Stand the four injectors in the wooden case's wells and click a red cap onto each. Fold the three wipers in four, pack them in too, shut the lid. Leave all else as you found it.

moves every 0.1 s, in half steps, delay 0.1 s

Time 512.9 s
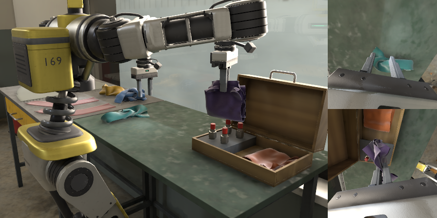C516 R550561497502600502446503416005e542506423 L477588594500600500417500444040e407518607

R565502459505522494500
R566500458505520494500
R565500457504520496500
R565502459504522496500
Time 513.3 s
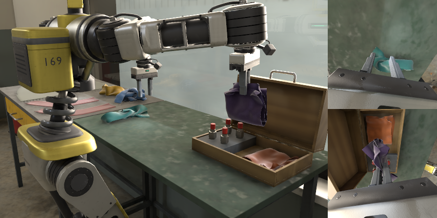C516 R565561487506600505434508425005e539508415 L477588594500600500417500444040e407518607

R564508464505522494500
R558514469505520494500e494504486
R552524480507516493500e495502490
R545536490508510491500
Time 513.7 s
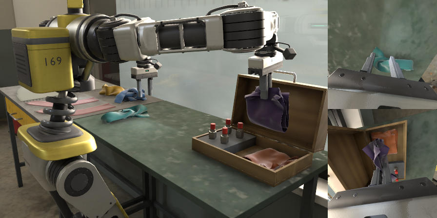C516 R578564480511599508423513437005e538510412 L477588594500600500417500444040e407518607

R537550501511504488500
R533558511511500485500
R525556515509500487500
R519550515508500491500
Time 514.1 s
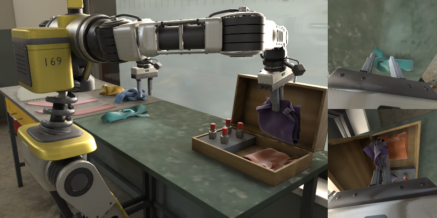C516 R586575481520597514424524440005e538513412 L477588594500600500417500444040e407518607

R513538512507500493500
R509526508505500494500
R504518504
R500516500501500499500
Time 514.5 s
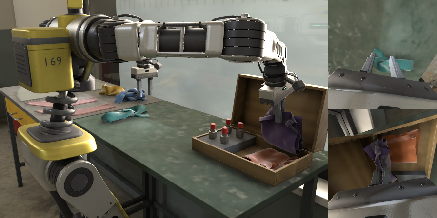C516 R589582483524595519425531442005e538515412 L477588594500600500417500444040e407518607

R497518497503500497500
R494522495
R488524492
R485526489501500499500
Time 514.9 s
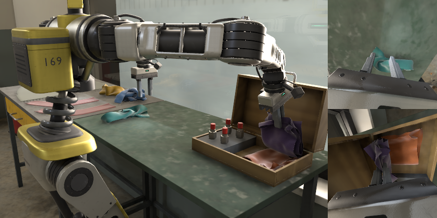C516 R588587482525595520425532442005e538517411 L477588594500600500417500444040e407518607

R484526485
R481526485
R483524487501500499500
R483524487
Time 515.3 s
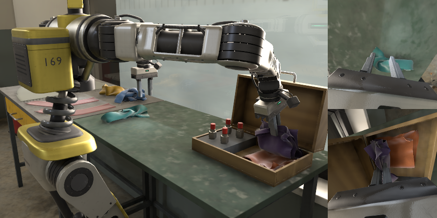C516 R584593479526594520426533442005e536518408 L477588594500600500417500444040e407518607

R481524485
R480526484
R481524485
R481522485
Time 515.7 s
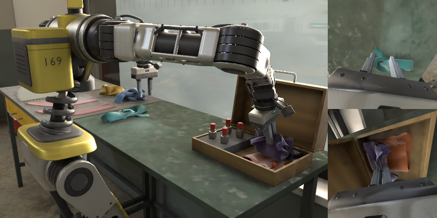C516 R580598476526594521426534442005e534519405 L477588594500600500417500444040e407518607

R480522484
R480522484
R480522484
R480522484
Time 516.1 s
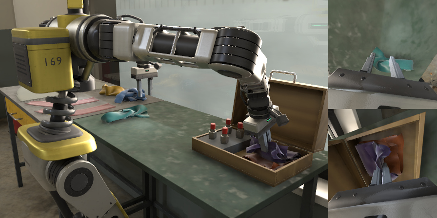C516 R575603472527594521426534442005e532520402 L477588594500600500417500444040e407518607

R483520487
R487516488
R493508493
hold
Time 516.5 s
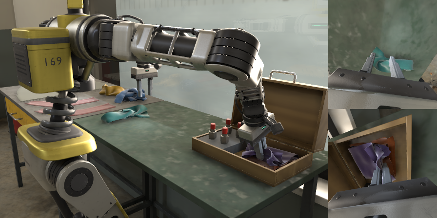C516 R572607470527594521426534442005e531521400 L477588594500600500417500444040e407518607

hold
R497502497
R496506496
R496506496
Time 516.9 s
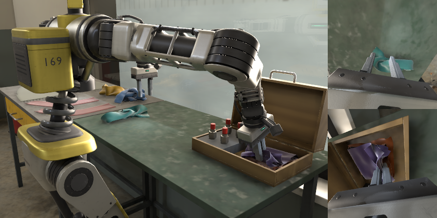C516 R571607469527594521426534442005e530521400 L477588594500600500417500444040e407518607

hold
hold
hold
R500500500499502501514
R500500500496502504509
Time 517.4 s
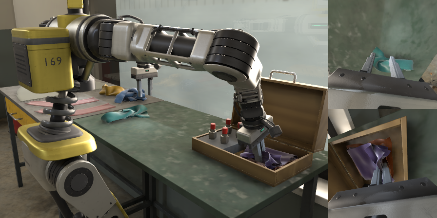C516 R571608469526594520425533442010e530521400 L477588594500600500417500444040e407518607

R500500500492500509500
R499498499489500515500
R493498496487500517500e515492519
R488500492487500517500e515492522
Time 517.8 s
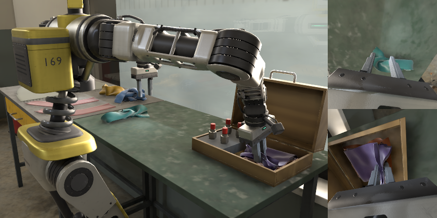C516 R570608468517598513423521440014e533521404 L477588594500600500417500444040e407518607

R485504489487500517500
R484504488488502516500
R487500488492502509500
R487496491497500503500
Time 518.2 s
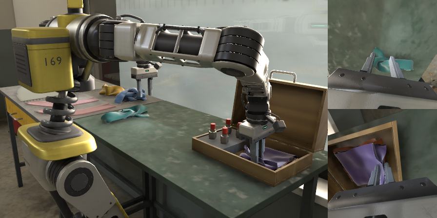C516 R567608466506600504421507440014e535520406 L477588594500600500417500444040e407518607

R485488489
R488480489500500500503
R491476492499500501500
R493474496497500503506
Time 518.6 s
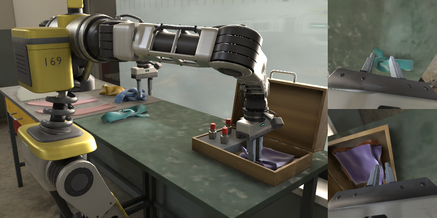C516 R564604464506600504421507440017e533519403 L477588594500600500417500444040e407518607

R491464497495500506500
R490454499495500509505
R488448508496500507500
R487446517497500503504
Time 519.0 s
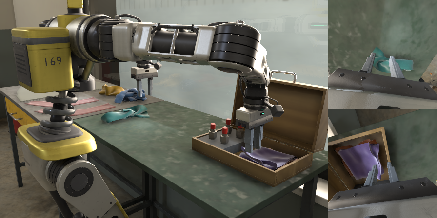C516 R562595464501600501420501439028e532517402 L477588594500600500417500444040e407518607

R488446527
R489448533499500501503
R488456530
R491464524500500500500
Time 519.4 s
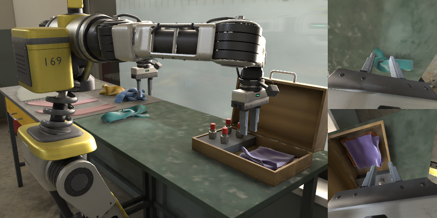C516 R560583471500600500420500439035e534515404 L477588594500600500417500444040e407518607

R494474519
R496480513
R499490507
R499498501500500500504
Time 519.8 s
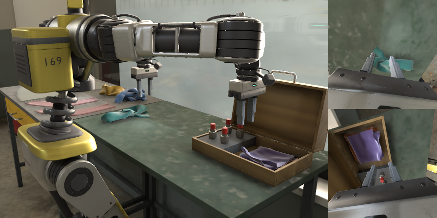C516 R559579474501600500420501439035e535514406 L477588594500600500417500444040e407518607

hold
R500500500
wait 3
R500500500500500500503
hold
